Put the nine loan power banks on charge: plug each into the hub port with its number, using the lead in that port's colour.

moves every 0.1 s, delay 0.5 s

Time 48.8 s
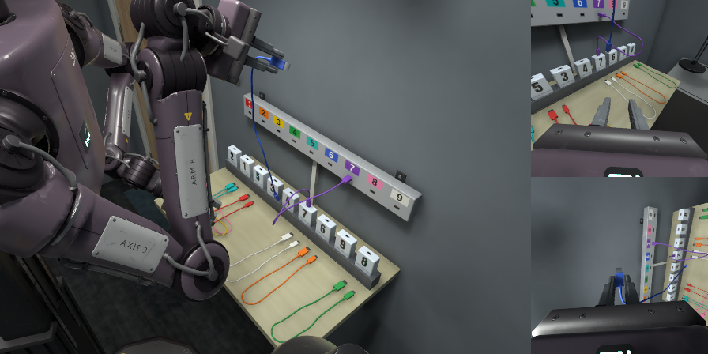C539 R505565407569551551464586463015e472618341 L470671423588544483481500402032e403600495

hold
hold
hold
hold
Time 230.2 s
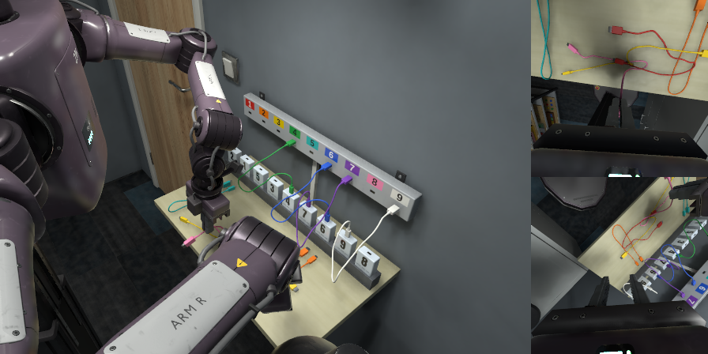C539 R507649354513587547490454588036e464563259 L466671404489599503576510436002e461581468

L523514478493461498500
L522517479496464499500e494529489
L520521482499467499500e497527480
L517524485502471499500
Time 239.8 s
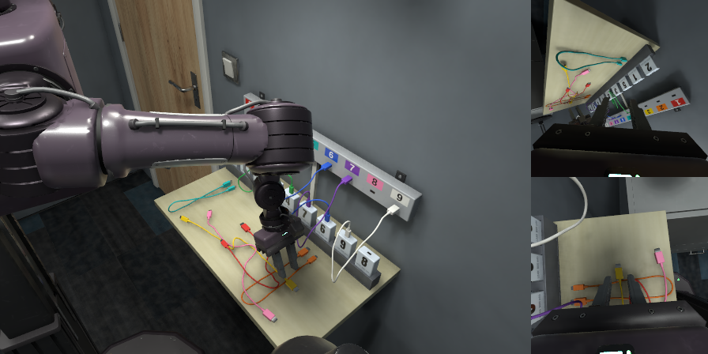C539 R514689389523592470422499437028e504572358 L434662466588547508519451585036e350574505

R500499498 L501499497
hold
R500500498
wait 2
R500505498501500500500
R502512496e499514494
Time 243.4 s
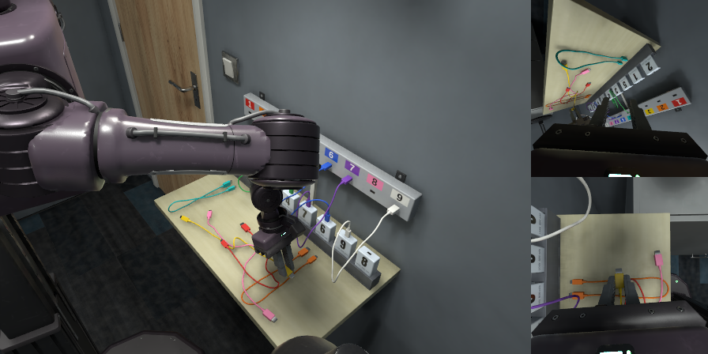C539 R511683390524595479433501425015e506569349 L434662466588547507519451585036e350575505

R474458521509485497500
R475458523509487497500
R475457525510490497500
R476457526511493496500e493470511
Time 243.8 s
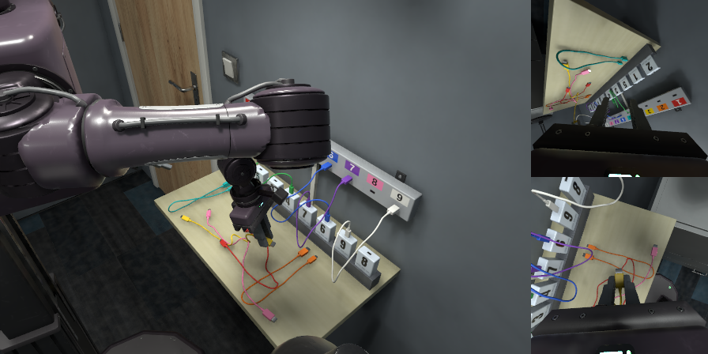C539 R498664398529596497463508407015e507557346 L434662466588547507519451585036e350575505

R477458528512495496500e490463514
R477458529513496497500e489470513
R478457528514497497500e490477510
R479457527513497497500e488474510 L500500498501500500496
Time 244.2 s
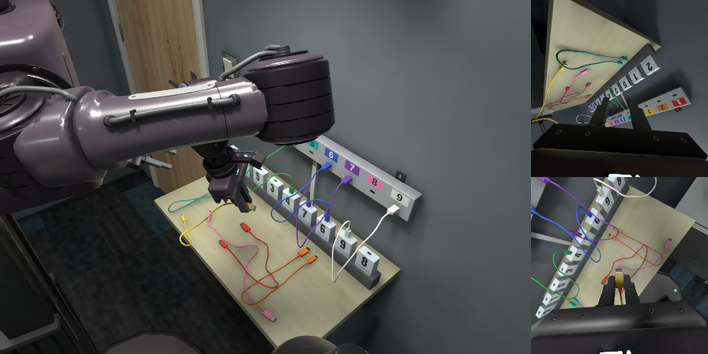C539 R487645409532593516483523404015e506548346 L434662466588547507519451585036e350575505

R482458523511497497500e486473508 L500500496506503500500
R485459518509498497500e485469502 L500501495512507501500
R491461510506499498500e483468493 L501502493519510501500
R496464504503500500500e488475485 L501503491525514501500
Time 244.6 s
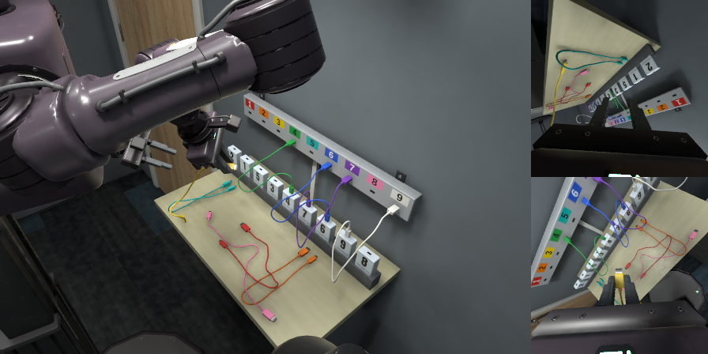C539 R477626422535586536491542410015e501534352 L434662466588547507519451585036e350575505

R502465506 L501504489531517502500
R507464510502500502500 L503505489535519502500
R507464510503500505500 L503506488536519502500
R506463509505500507500 L503505489536519502500
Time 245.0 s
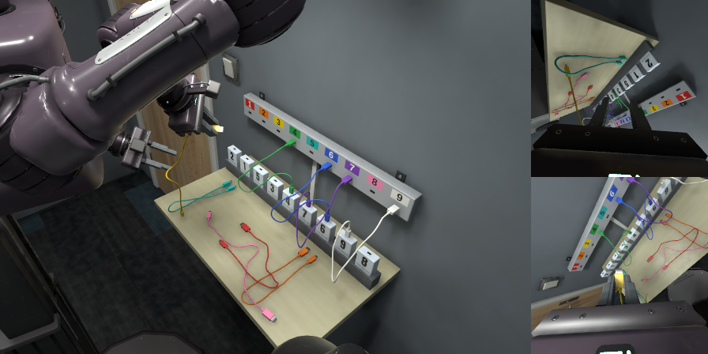C539 R471608430538579548495554416015e494520353 L434663465588547507527438573032e351577505

R505462508506500509500 L502505489536519502500
R505461508506500510500 L501505488537520502500
R504463509506501509500 L501505488537520502500e510512499
R504466509506501508500 L502505489536519501500
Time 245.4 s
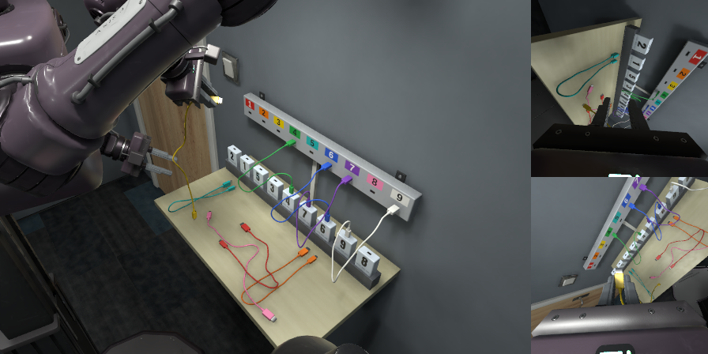C539 R473593434534579551493556417015e493516344 L436665460589546506543413525032e353582504

R505473509504500507500 L503505489536519501500
R504482508503500505500e500499496 L502505488537519501500
R503490506 L502505488537519501500
R502496503 L501505488536519501500
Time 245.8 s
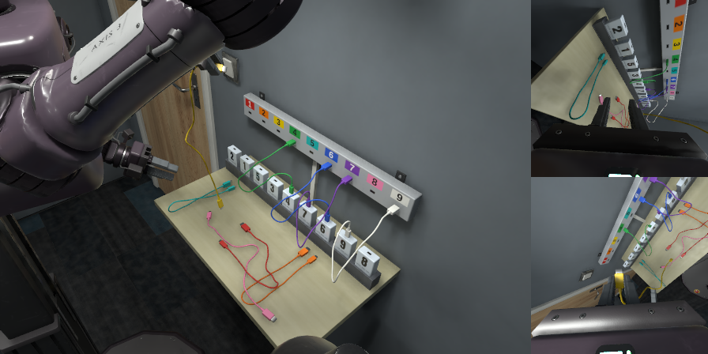C539 R475576439524579557484561423015e494518335 L436667456589545505544418463032e356587503

R501500501 L501505489533517501500
R501500500 L501504491528514501500
L501503493521511501500
L501502495515508500500
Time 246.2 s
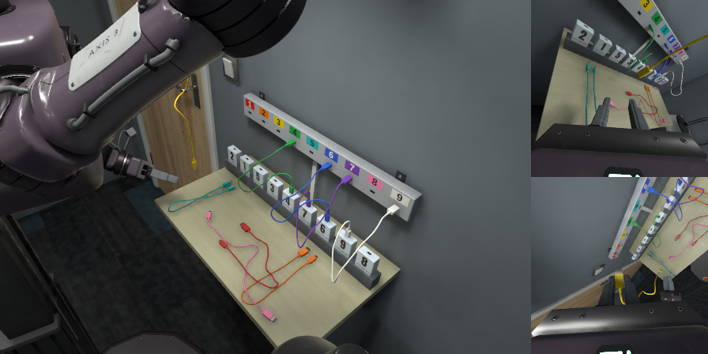C539 R477568443518577561479563425015e494517333 L438670451590544505527453416032e359593502

L501500496508504500500
L500499498503501500500
L499499499
hold
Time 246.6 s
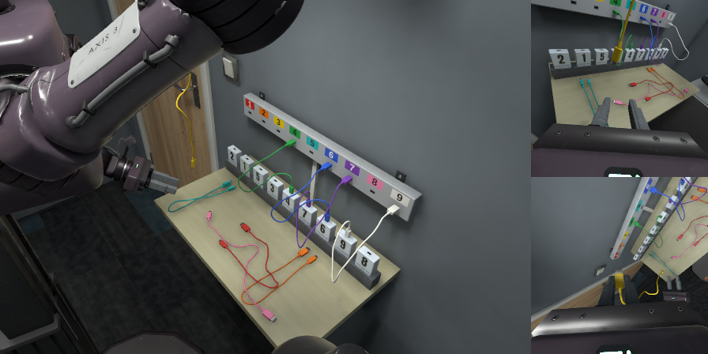C539 R478568444518577561479563426015e494517333 L438672448590544504509490401032e361596501

hold
hold
hold
hold
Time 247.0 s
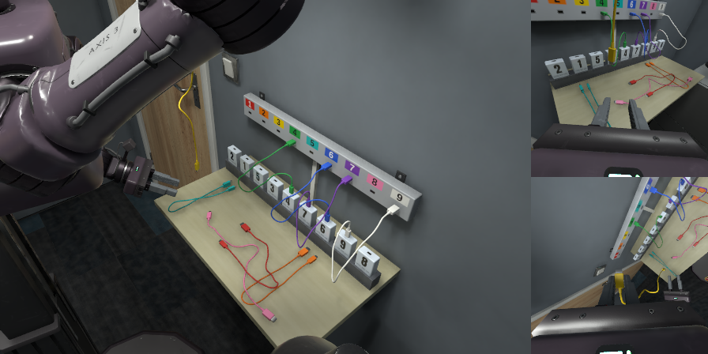C539 R478568444518577561479563425015e494517333 L439672447590543503504501400032e362597500

hold
hold
hold
hold
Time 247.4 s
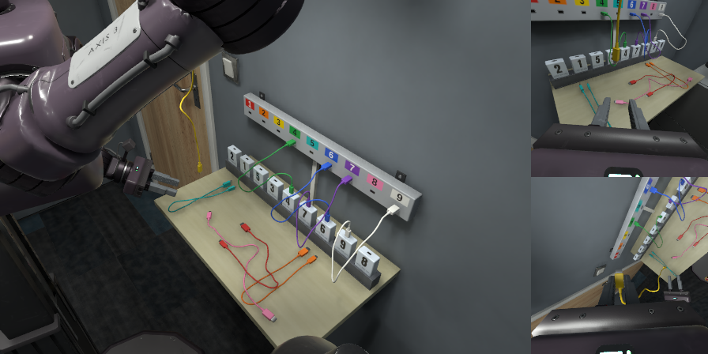C539 R478568444518577561479563425015e494517333 L439672447590543503504500400032e362597500

hold
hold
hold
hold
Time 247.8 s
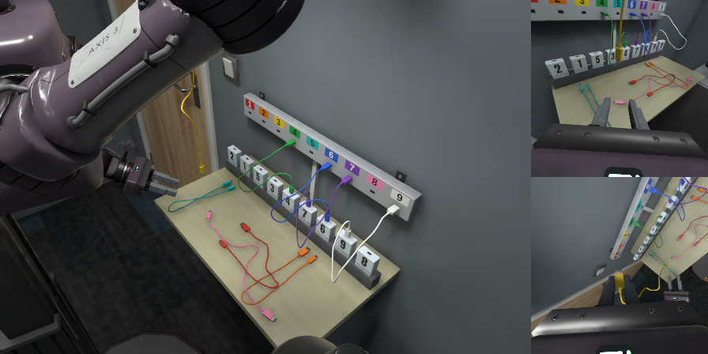C539 R478568444518577561479563425015e494517333 L439672447590543503504500400032e362597500

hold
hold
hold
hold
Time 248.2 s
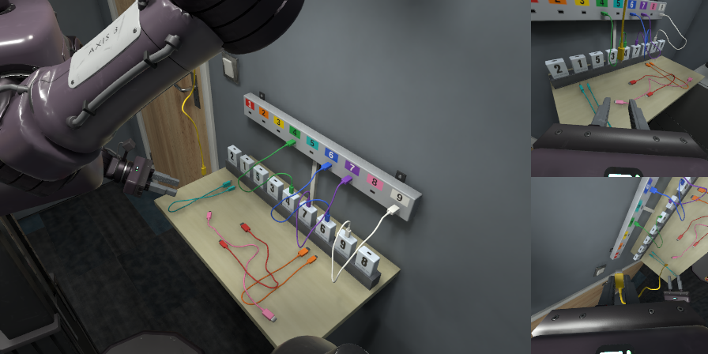C539 R478568444518577561479563425015e494517333 L439672447590543503504500400032e362597500

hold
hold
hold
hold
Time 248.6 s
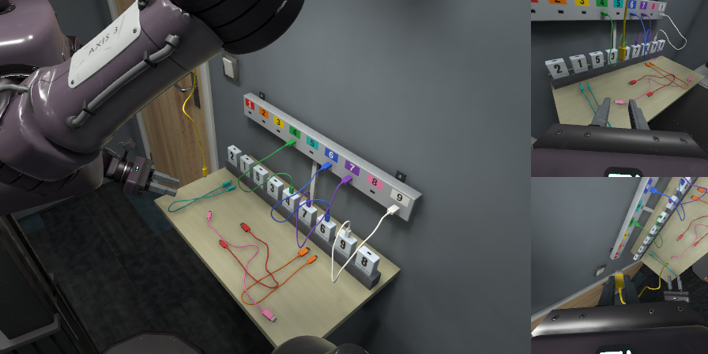C539 R478568444518577561479563425015e494517333 L439672447590543503504500400032e362597500

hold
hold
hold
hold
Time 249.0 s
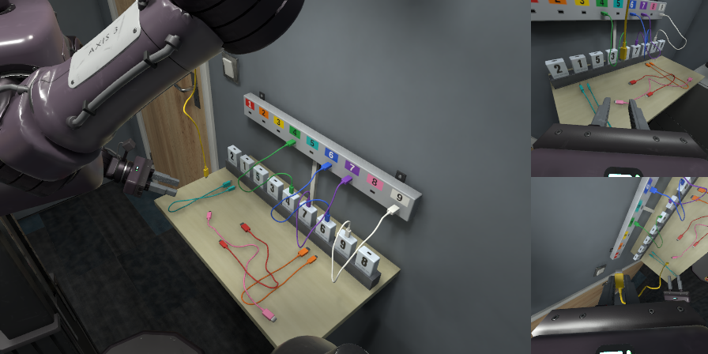C539 R478568444518577561479563425015e494517333 L439672447590543503504500400032e362597500

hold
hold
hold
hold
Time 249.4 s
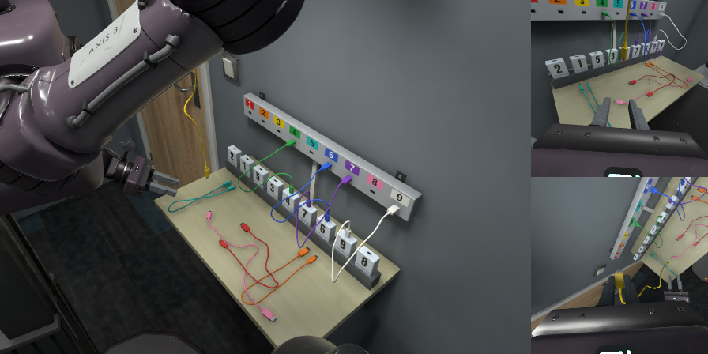C539 R478568444518577561479563425015e494517333 L439672447590543503504500400032e362597500

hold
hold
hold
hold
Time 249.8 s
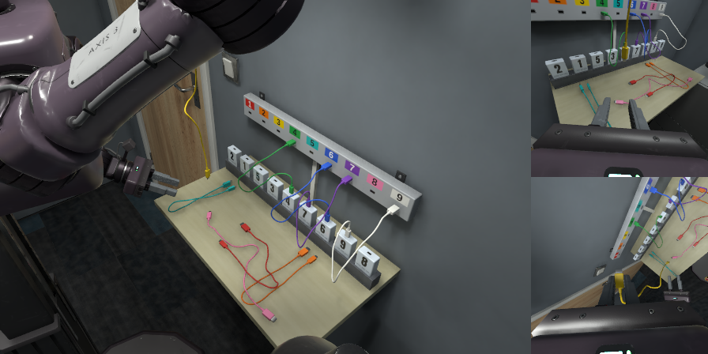C539 R478568444518577561479563425015e494517333 L439672447590543503504500400032e362597500

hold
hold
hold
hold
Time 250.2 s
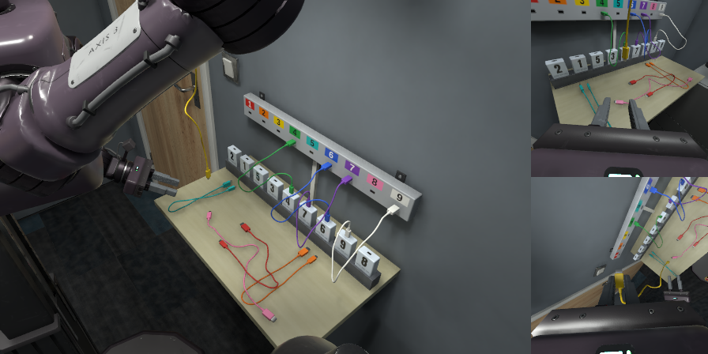C539 R478568444518577561479563425015e494517333 L439672447590543503504500400032e362597500

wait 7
L507494499500502502500
L515488499500504505500
L523481498499506507500
R499500498500500501500 L529476498499507509500
L533476498499508509500
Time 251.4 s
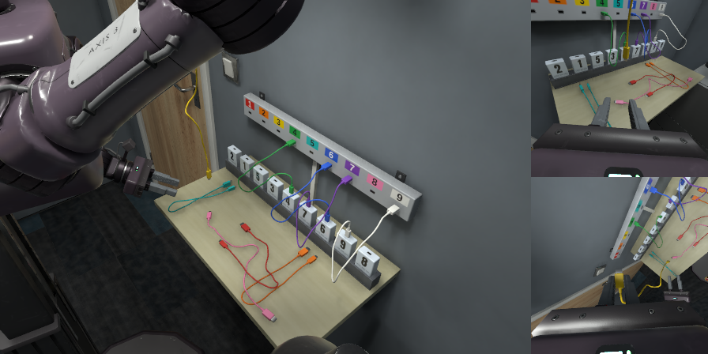C539 R478568444518577561479563425015e494517333 L439672447590543503504500400032e362597500

L532479497499507507500
L527486497500504504500e511491506
L520493496e514498505
L511497497e509501502
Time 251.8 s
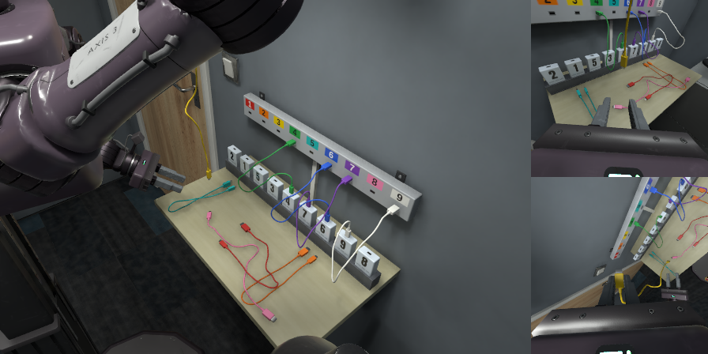C539 R478568444518577561479563425015e494517333 L445668447587549498498500400032e362591504

hold
R499499498 L499500498
L499499498
hold
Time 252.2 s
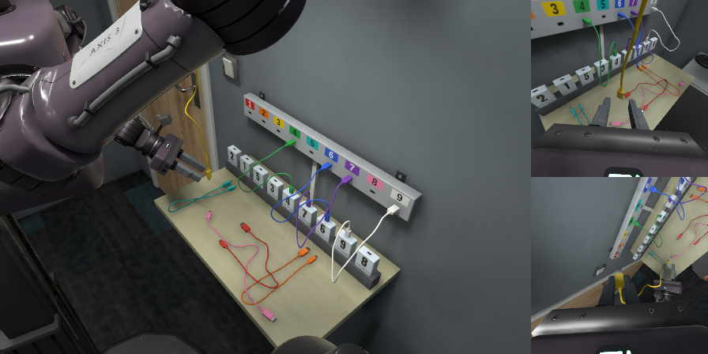C539 R478568444518578561479563425015e494518333 L460659447581558490489498401032e365582508

hold
L500499498500504501500
L500500498501508502500
L500500499501513502500
